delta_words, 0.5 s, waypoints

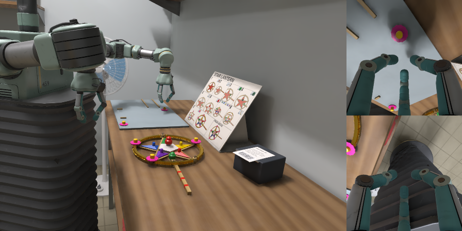R -271 269 846, 0 100 0, -96 0 -28, 31, tips 0 -24 147, 20 12 146, -21 12 146. L -34 334 1450, 0 100 0, 99 0 11, 27, tips 0 21 146, 18 -11 147, -19 -10 146. Base. Camera 418, 2 28 96, 100 -6 0

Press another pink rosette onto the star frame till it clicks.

R right 0 tipaway 0i500500500m500500500 L right 8 down 23 away 45 cw 1 open 1t500500500i499501499m500500499 B500500500
